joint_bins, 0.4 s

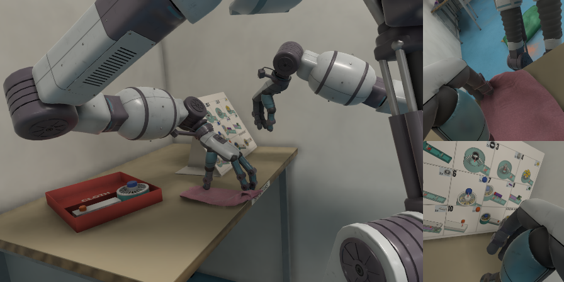R joints 49 30 -47 122 20 -91 46, 613 -36 160, 1 0 -100, 99 17 1, 32, tips 22 32 153, 30 84 155, 6 84 154. L joints 57 53 -68 110 95 -75 -85, 444 162 20, 0 -2 -100, 65 76 -2, 119, tips 22 13 152, 30 -126 155, 7 -129 155. Torso joints 524. Base. Camera -432 378 358, 96 -20 -21, -22 -97 -8

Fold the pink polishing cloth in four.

128 128 128 128 128 128 128 68 128 128 128 128 128 128 128 128 128 128 128 128 128 128 128 128 255 128 130 127 128 126 127 128 126 127 128 128 128 128
